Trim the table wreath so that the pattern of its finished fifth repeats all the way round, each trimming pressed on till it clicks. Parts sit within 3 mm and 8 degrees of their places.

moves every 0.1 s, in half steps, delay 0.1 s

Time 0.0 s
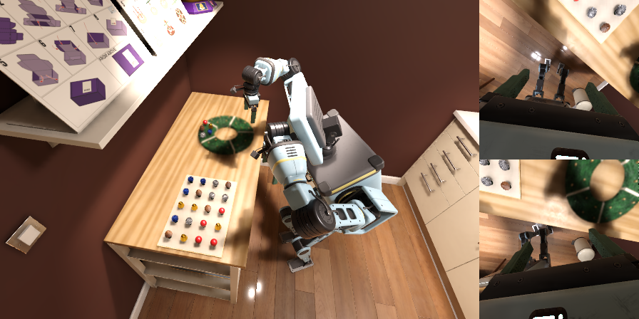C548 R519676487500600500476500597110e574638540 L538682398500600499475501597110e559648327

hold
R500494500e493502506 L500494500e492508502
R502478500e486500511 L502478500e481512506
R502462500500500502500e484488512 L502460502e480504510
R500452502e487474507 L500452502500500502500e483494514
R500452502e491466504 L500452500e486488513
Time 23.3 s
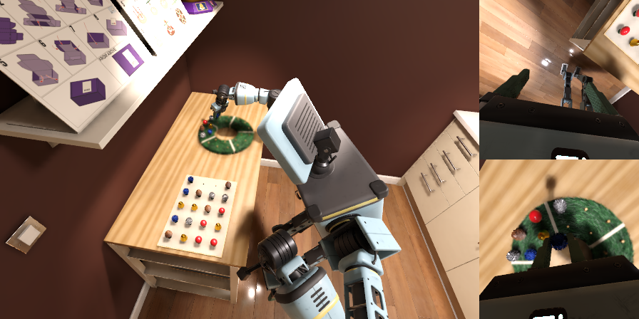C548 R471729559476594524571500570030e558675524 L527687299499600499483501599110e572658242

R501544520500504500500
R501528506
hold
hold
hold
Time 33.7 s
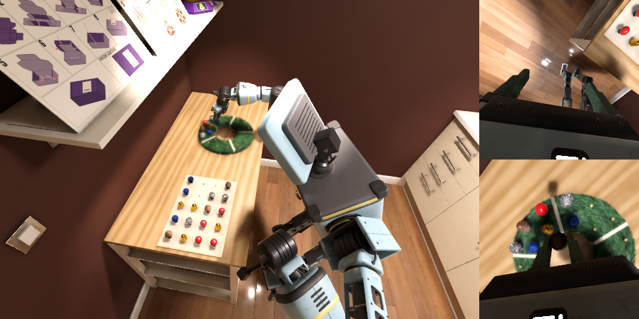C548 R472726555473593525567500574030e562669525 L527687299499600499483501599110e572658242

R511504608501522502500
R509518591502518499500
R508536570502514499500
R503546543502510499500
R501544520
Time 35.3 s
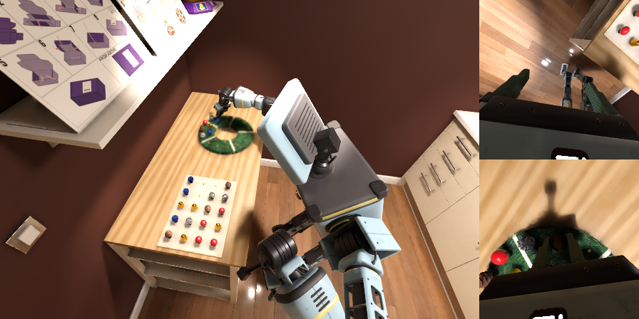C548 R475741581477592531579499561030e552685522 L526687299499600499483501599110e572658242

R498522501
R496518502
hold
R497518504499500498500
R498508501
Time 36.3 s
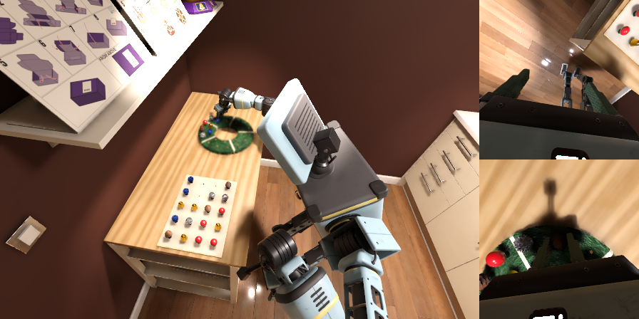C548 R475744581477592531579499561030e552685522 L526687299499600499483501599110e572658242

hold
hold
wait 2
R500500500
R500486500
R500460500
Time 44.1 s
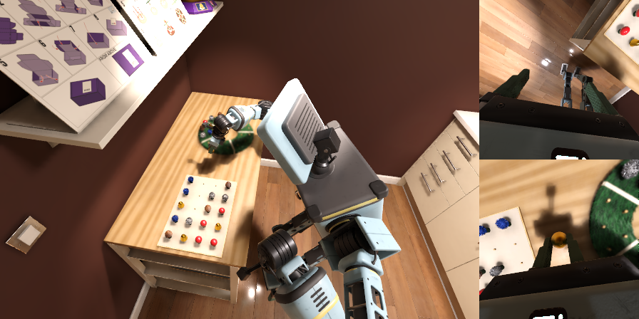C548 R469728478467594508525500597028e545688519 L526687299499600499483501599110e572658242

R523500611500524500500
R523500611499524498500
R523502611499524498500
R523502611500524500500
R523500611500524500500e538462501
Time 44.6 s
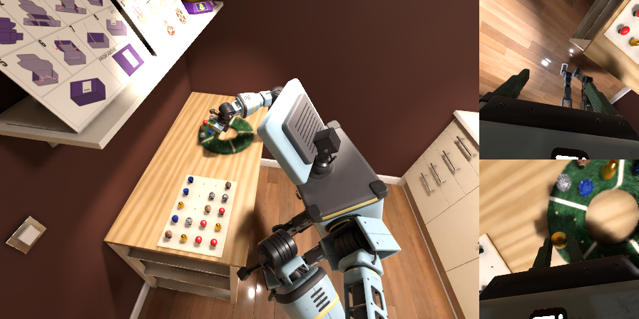C548 R475728508470594515545500589028e563670525 L526687299499600499483501599110e572658242

R523500611500524500500
R522500609500524500500
R522502609502524499500
R522502609502524499500
R523500611500524500500
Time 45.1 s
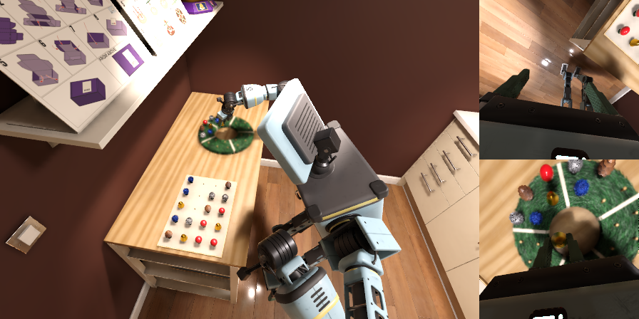C548 R481728538474594522564500577028e571662525 L527687299499600499483501599110e572658242

R523502611500524500500
R521506606500524500500
R517520590500520500500
R514534569502514499500
R507544541503508501500
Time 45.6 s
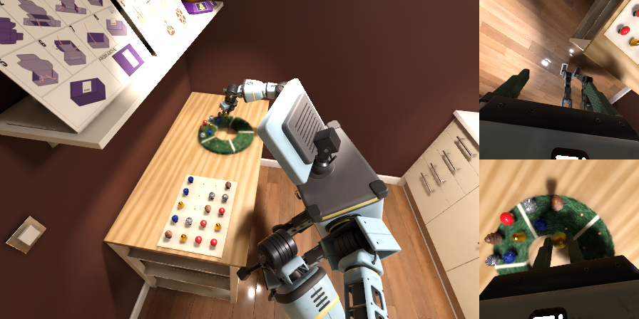C548 R486730566479594526578500562028e569663525 L526687299499600499483501599110e572658242

R503544521503506501500
R501528506
hold
hold
hold
R500496500491500495500
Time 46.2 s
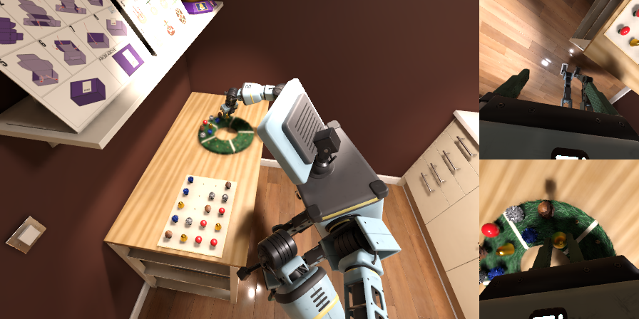C548 R487738570480594528580500559028e567666525 L526687299499600499483501599110e572658242

R499494498485500492500
R498494496485498492500
R500496496488500493500
R501496497491500495500
hold
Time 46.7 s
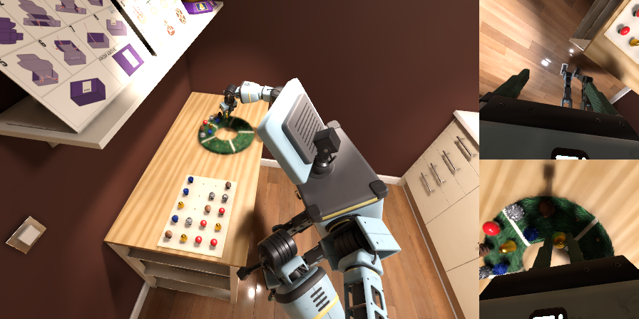C548 R487737569485597518580501559028e563671525 L526687299499600499483501599110e572658242

R500500500
hold
R500502500502500499500
R499504503505500497500
R496504506509500496500
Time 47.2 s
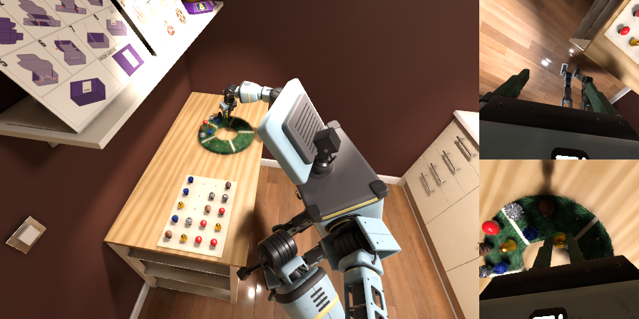C548 R487737569486598517580501559028e562672525 L526687299499600499483501599110e572658242

R495506507514500493500
R495508509516500492500
R496508506514500493500
R498504505511500495500
R499502503
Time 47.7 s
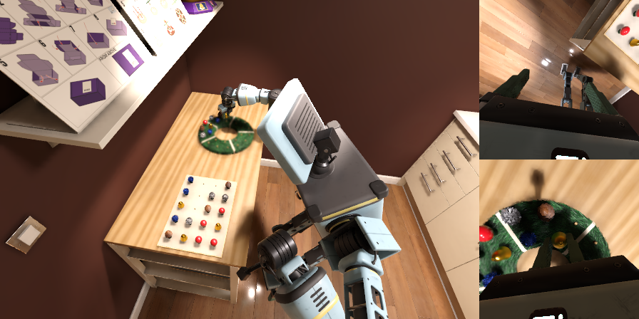C548 R486738571492595529580489559028e560674524 L526687299499600499483501599110e572658242

hold
hold
hold
R500514500
R500526500501500502500
R498528501
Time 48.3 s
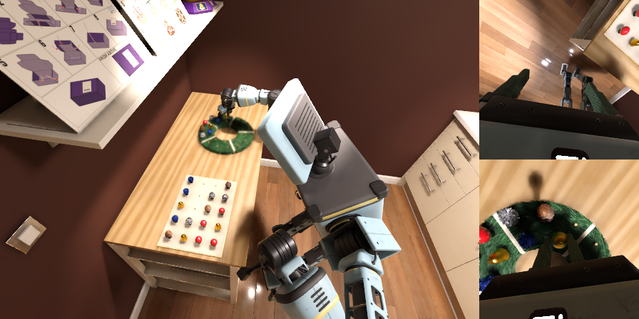C548 R486740572493595530580487559028e560675524 L527687299499600499483501599110e572658242

R498522501
R498528501
R498538501
R498544501
R498550501
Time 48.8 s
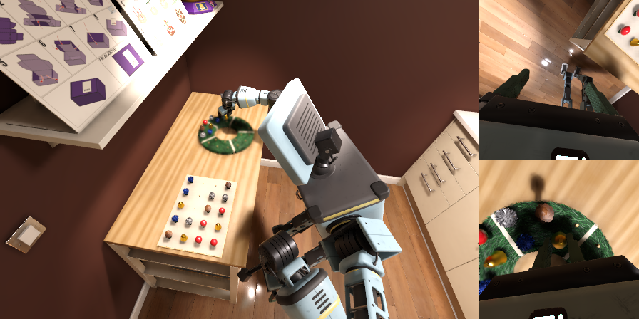C548 R486742572491594532580488558028e559675524 L527688298499600499483501599110e572657242

R499550498
R499544494
R501516488
R502496486
R501494488
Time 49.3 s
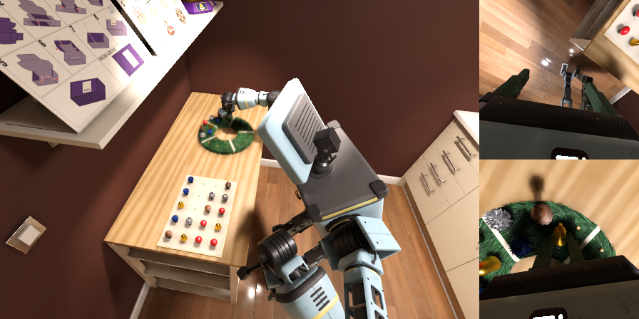C548 R486746573492594532580487558028e559676524 L527687299499600499483501599110e572658242

hold
hold
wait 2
R496496493
hold
hold
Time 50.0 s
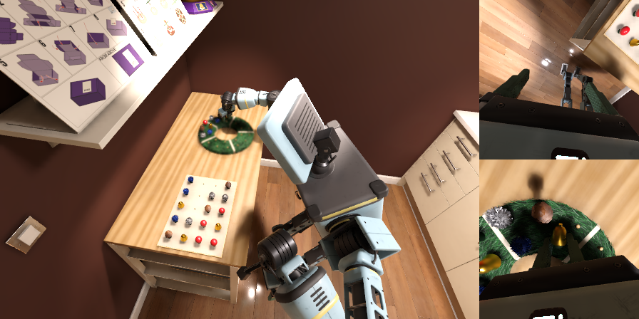C548 R486745572492595531580487558028e559676524 L526687299499600499483501599110e572658242

hold
R499484494
R499470494
R499464494
R501472497
R501484502
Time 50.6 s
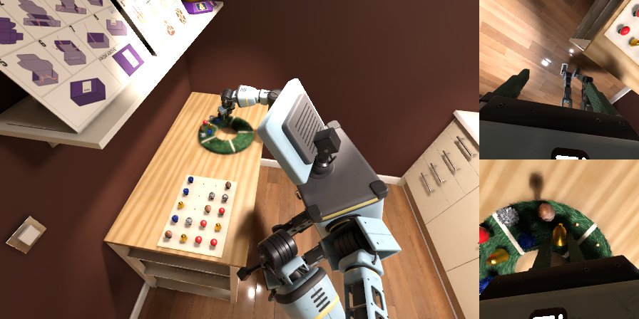C548 R486740571492595530580488559028e560674524 L527687299499600499483501599110e572658242

hold
hold
hold
R501510497
R504520494
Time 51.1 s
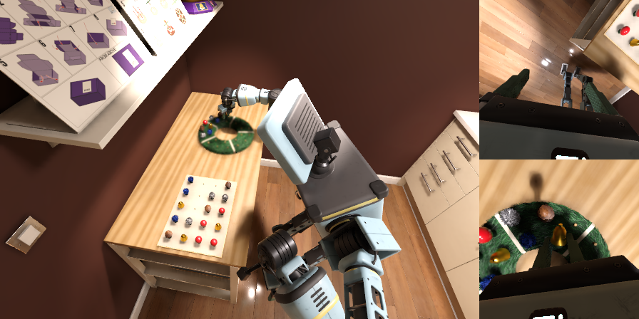C548 R486739571492595530580488559028e560674524 L526687299499600499483501599110e572658242

R505520496
R502516499
R500516500
R500520500
R500524500
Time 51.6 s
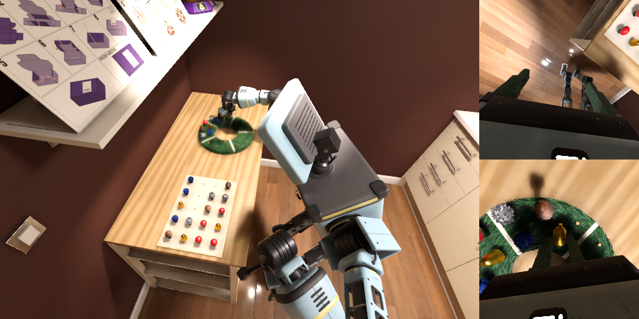C548 R487743571492595530580488559028e560674524 L527687299499600499483501599110e572658242

R498534501500500500500
R499542503
R500546500
R501538493
R500520491
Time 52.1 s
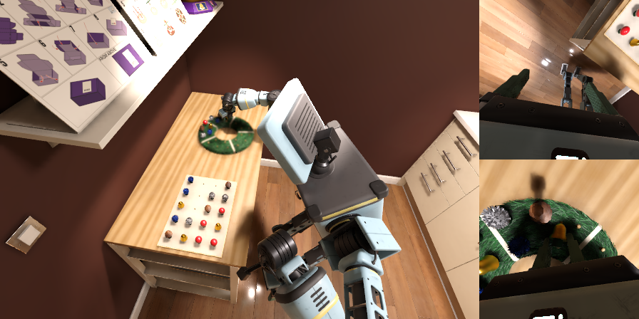C548 R486747572490594531581489558028e559675524 L527687299499600499483501599110e572658242

R503508492
R502496490
R501492493
R500494496
hold
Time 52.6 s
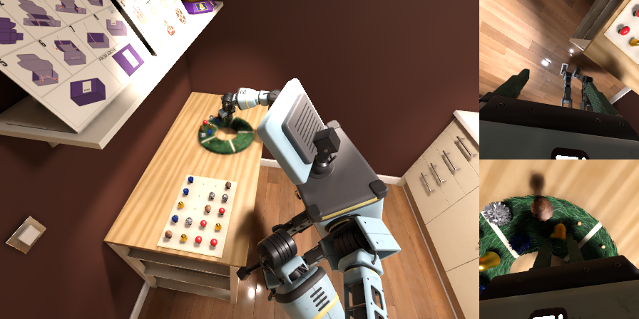C548 R487746571492595531580488559027e560675524 L526687299499600499483501599110e572658242

hold
R499498498
R499496498
hold
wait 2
R502486499
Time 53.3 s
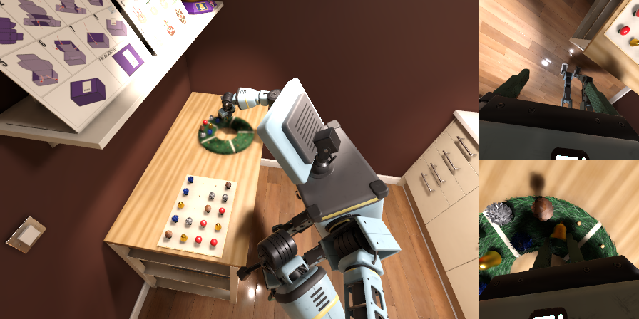C548 R486746571492595531580488559027e560675524 L526687299499600499483501599110e572658242

R502472499
R500468500
R500474500
R501486502
hold
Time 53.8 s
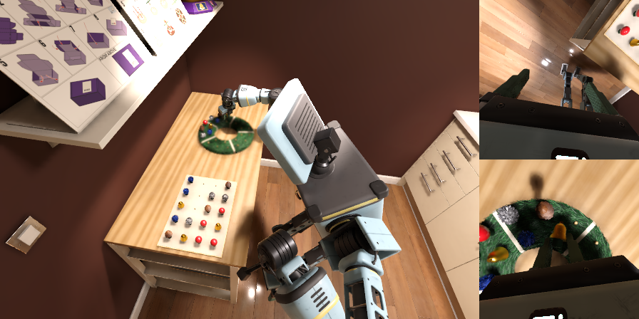C548 R487739571492595531580488559027e561673525 L526687299499600499483501599110e572658242

hold
hold
R500478500e507502501
R501456497
R501450484500504500500
R503460465497510499500
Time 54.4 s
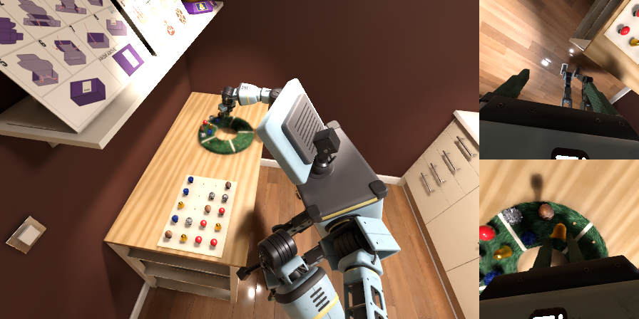C548 R487735571491595531580488559027e562672525 L526687299499600499483501599110e572658242

R504472436497518499500
R506482412496526500500
R506488399496530502500
R506494394496530502500
R505498393496530500500
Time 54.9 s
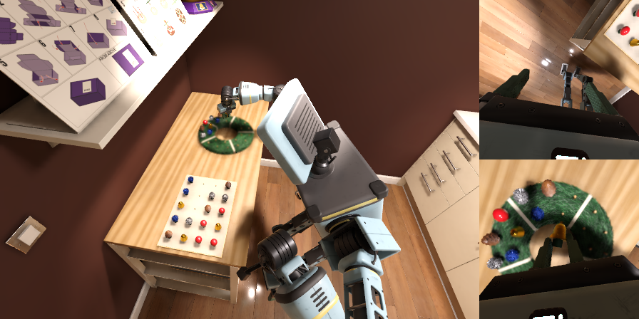C548 R487727552496595530590490543027e566667525 L526687299499600499483501599110e572658242

R505500393496530500500
R504502391496530502500
R504502391496530502500
R505500393495530503500
R504500395496530502500
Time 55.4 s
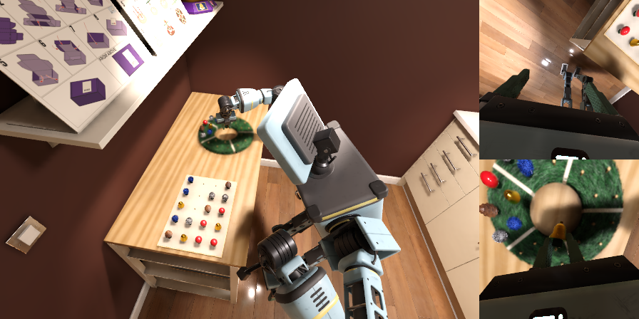C548 R489727523502596527598493517027e563669525 L527687299499600499483501599110e572658242

R503500394496532502500
R503500394497532504500
R504500391497530504500e447554484
R505500393497530504500e442554477
R503500394499530503500e438550473
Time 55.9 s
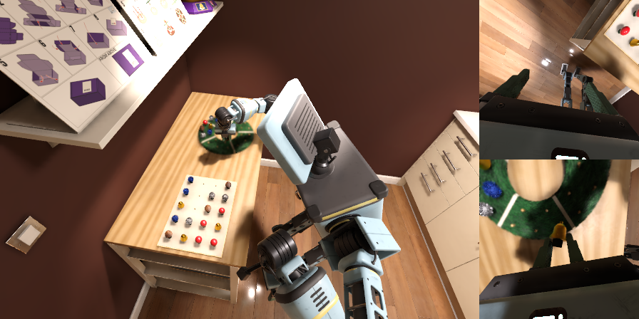C548 R490727494506597523599496489027e552682522 L526687299499600499483501599110e572658242

R503506394499530503500e432536466
R503512394499530503500e434522466
R504522400497530504500e440512465
R503544416497526504500e455506471
R501564435499520503500e466508477
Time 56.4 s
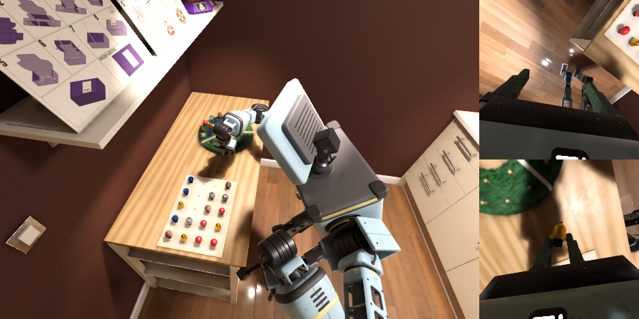C548 R492730466509598520592499462027e534691513 L526687299500600499483501599110e572658242

R500580464
R500586487498504501500
R500574500
R501552502
R500532500
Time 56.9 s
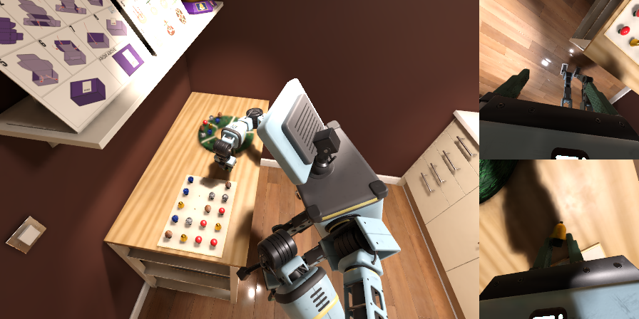C548 R492750457510598518588500453027e531696510 L526687299499600499483501599110e572658242

R500520500
R500512500
R500508500
hold
R500504500
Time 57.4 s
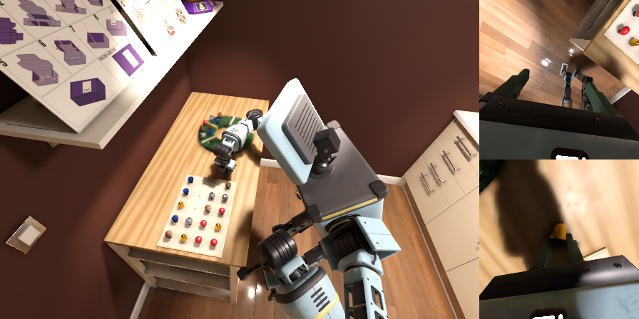C548 R492755457510598518588500453027e531697509 L527687299499600499483501599110e572658242

hold
hold
R500502500
R500500500500500500526
hold
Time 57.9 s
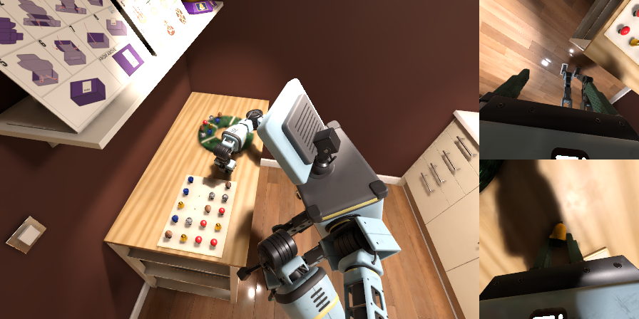C548 R492755457510598518588500453027e531698509 L527687299499600499483501599110e572658242

R500498500
hold
R500498500500500500504
R500494500
R500486500
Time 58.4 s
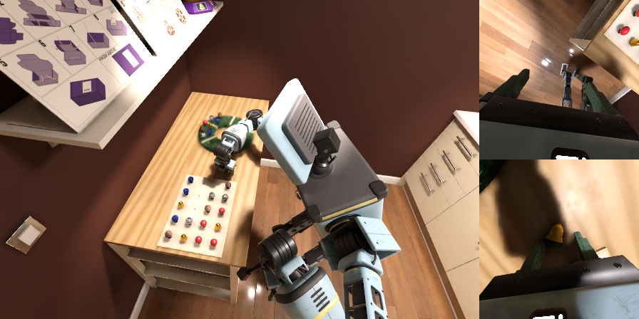C548 R492755457510598518588500453057e531697509 L527687299499600499483501599110e572658242

R501468502498500501500
R501456502495502503500
R503462501486506507500
R503478501476508514500
R504490503470510517500
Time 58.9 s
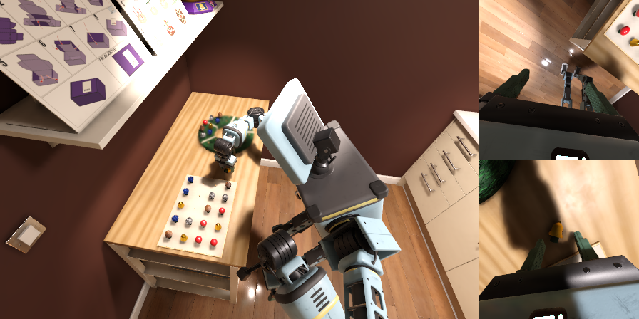C548 R492747457508599513588500452057e533694512 L526687299499600499483501599110e572658242

R504496503469510518500
R503498501469510519500
R503500501469512519500
R501500502469512519500
R501500502470512521500
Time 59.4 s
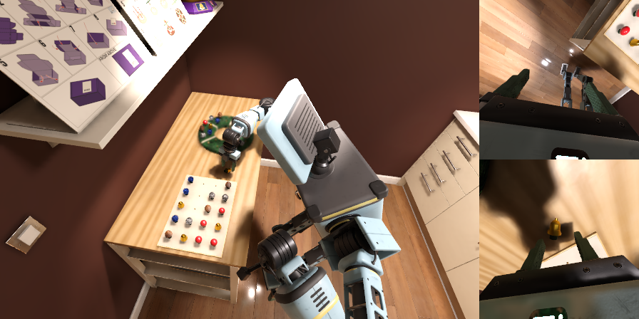C548 R493745457490598486582500443057e550684522 L526687299499600499483501599110e572658242

R503500501471512523500
R503500501471510523500
R501498502471510523500
R501498502471512523500
R501498502472512525500
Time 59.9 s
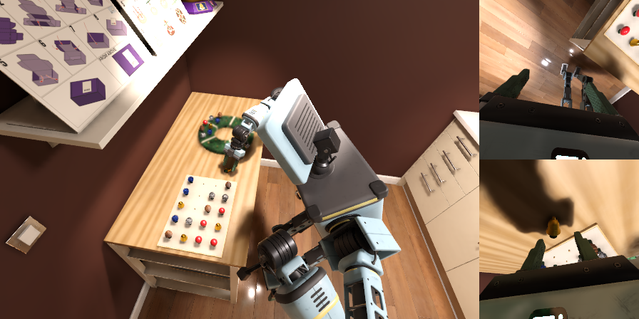C548 R494745458468587463576500435057e566671525 L527687299499600499483501599110e572658242

R501500502473510527500e536480500
R501500502475510526500
R497498504475512526500
R500498504479510521500
R501498502484508517500
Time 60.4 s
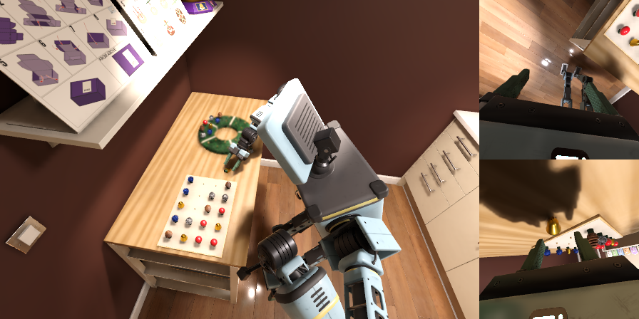C548 R494745459446566449569500428057e575666525 L527687299499600499483501599110e572658242

R501500502486506516500
R501502502487506515500
R501508502490504512500
R501506497
hold
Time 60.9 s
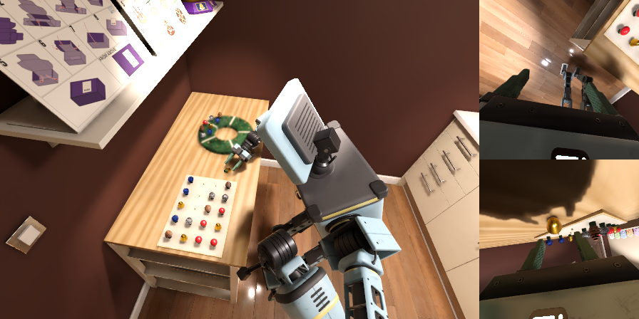C548 R494745460434551444565500424057e583675526 L527687299499600499483501599110e572658242

hold
R500500500
R498500501500502500494
R495502504500506500500
R493506504500508500500
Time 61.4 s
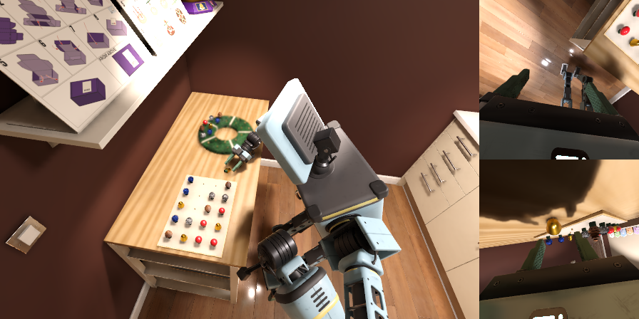C548 R494746459434550444564500423056e584677526 L526687299499600499483501599110e572658242

R492510497498510501500
R488514495499512503500e527576487
R484516495499512503500e516566488
R487520495498508501500e500544491
R490520498500504500500e485510501
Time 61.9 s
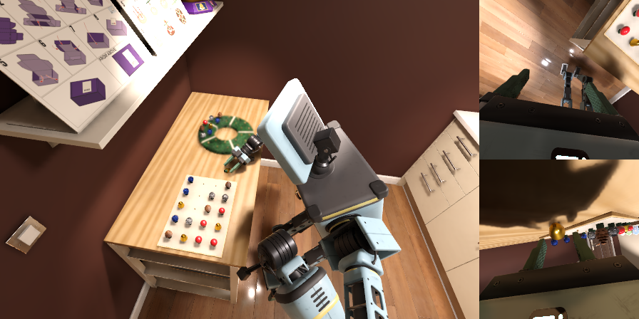C548 R491749459428549451556500417051e591693524 L527687299499600499483501599110e572658242

R493516499e478494504
R497508499500500500500e487490504
hold
hold
R500500500500500500460
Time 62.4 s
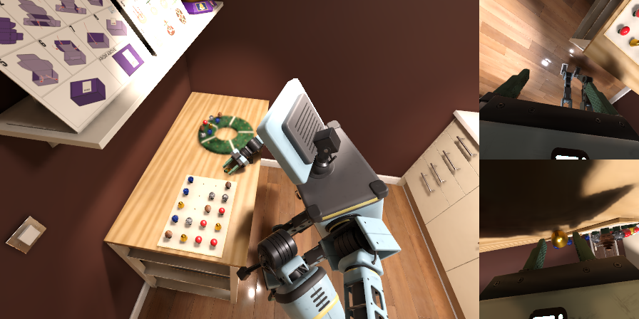C548 R490752458427549452555500417051e588694524 L526687299499600499483501599110e572657242

R500498500500500500460
R500498500500500500460
R500500500500500500462
hold
R500486500
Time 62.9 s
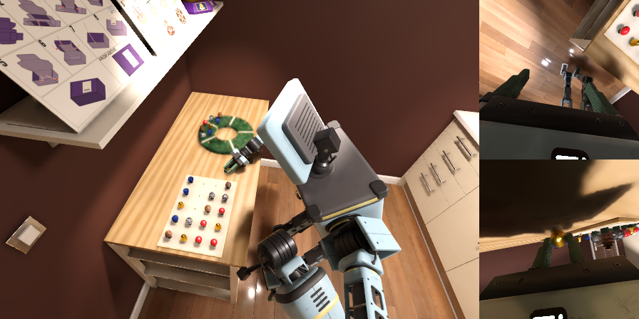C548 R490752458427549452555500417030e588694524 L526687299499600499483501599110e572658242

R498466501501498497500
R499464503503494496500e489452510
R499480503506492495500
R498490501505490493500
R498494501505490493500
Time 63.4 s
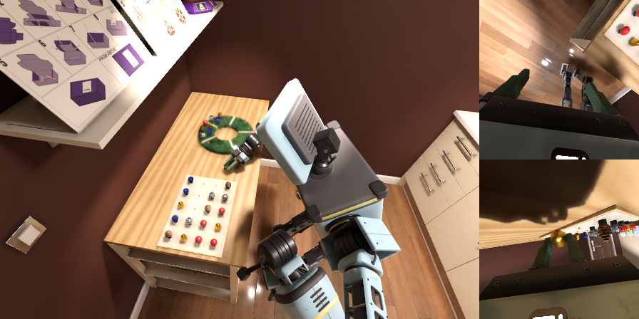C548 R490746459430552451558500419029e586685526 L526688299500600499483501599110e572658242

R497496504505490493500
R496496502504490494500
R497498499504492494500e468462498
R498498501506492495500
R499498503506492495500
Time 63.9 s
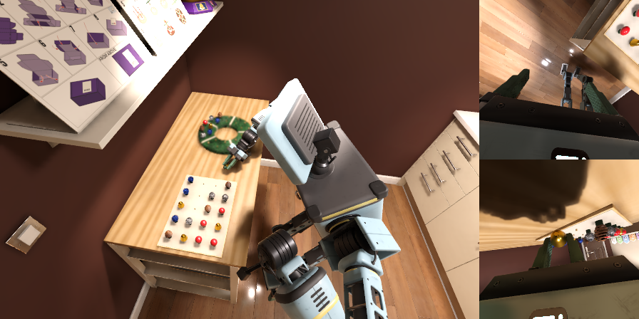C548 R489745459438558447565500424029e576672526 L526687299499600499483501599110e572658242

R500500500505490493500
R497498499504490494500
R496498502504490494500
R496498502507486492500e494504501
R496498502514478487500
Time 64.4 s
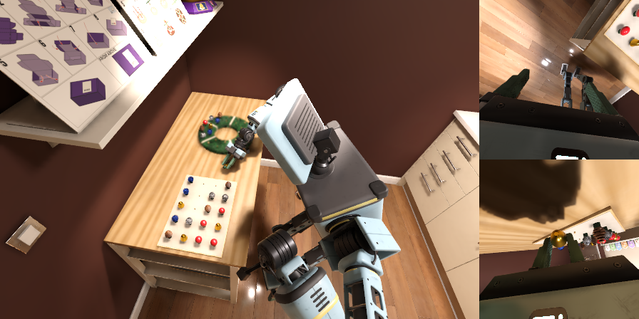C548 R488744460446564445571500430029e572668526 L526687299499600499483501599110e572658242

R494498505519472484500
R492498506522472485500
R494500505522472487500
R494502505522472487500
R492500506523472489500
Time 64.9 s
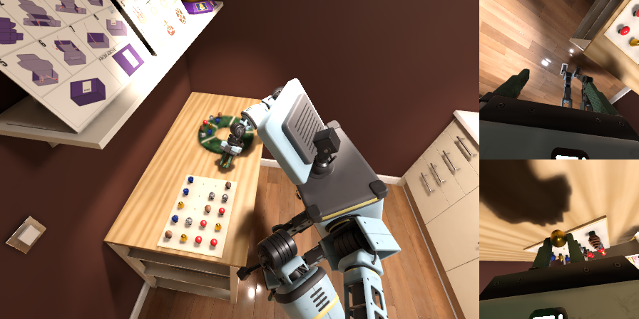C548 R487744461468579447586500448029e566672525 L526687299499600499483501599110e572658242

R490500507523472489500
R493500508524472490500
R493502508525472492500
R492500506526472494500
R492500506524472495500
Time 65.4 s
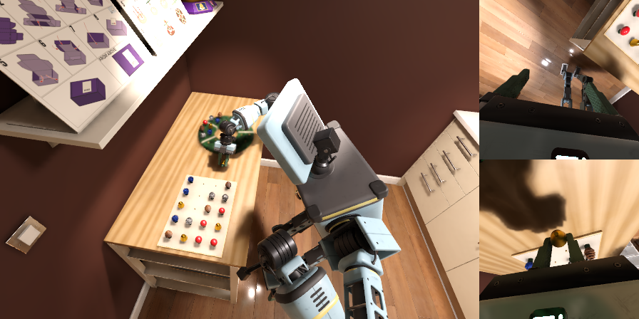C548 R485744463489591460596500473029e556680523 L526687299499600499483501599110e572658242

R492502506525472497500
R492502506525472497500
R492500506526472498500
R491498509527472500500
R491500509527472500500
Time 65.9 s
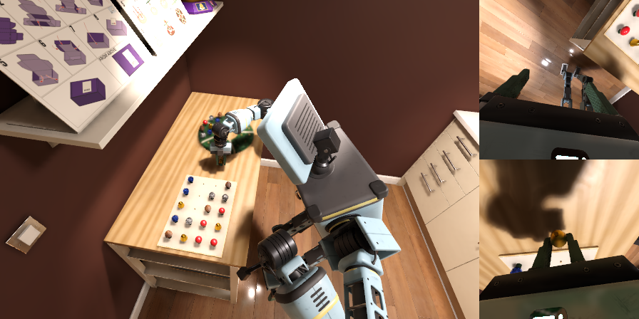C548 R482744464500598481600500499029e545687519 L526687299499600499483501599110e572658242

R492500506526472503500
R492500506525472506500
R490500507525472506500e476500487
R490500507525472506500
R490500507524472508500
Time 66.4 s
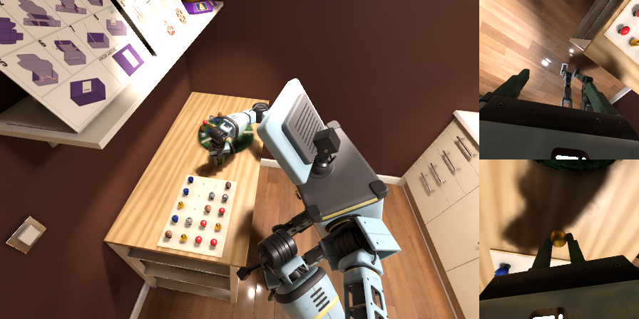C548 R480745466499600505597500525029e538690515 L526687299499600499483501599110e572658242

R492500506524474508500
R490500507523474511500
R489500505523472511500
R489500505522472514500
R490500507520472514500
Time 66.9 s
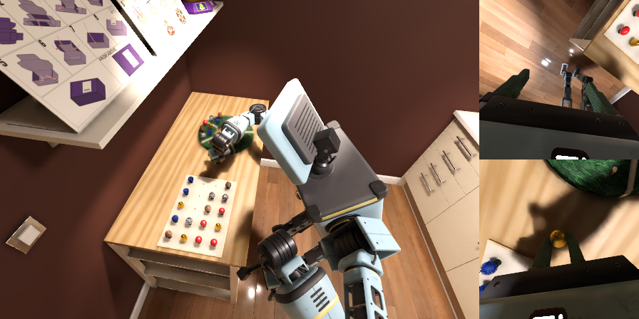C548 R477744468486596525587500549029e534691513 L526687299499600499483501599110e572658242

R490500507520472514500
R490500507520472517500
R489502505520472517500
R489502505518472518500
R489504505516474519500
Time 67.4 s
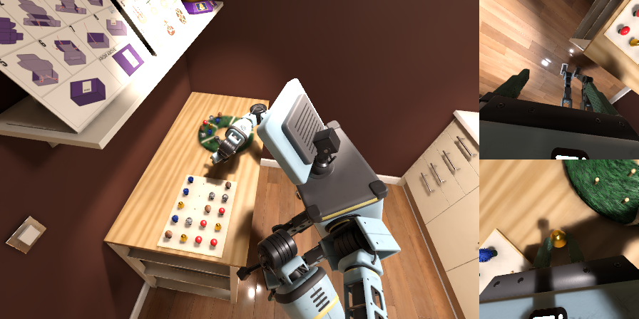C548 R474744470464586536571500570029e536691514 L526687299499600499483501599110e572658242

R490506507516474519500
R491510504514474520500
R493518504510480515500
R496530502504490509500
R498528501502496504500
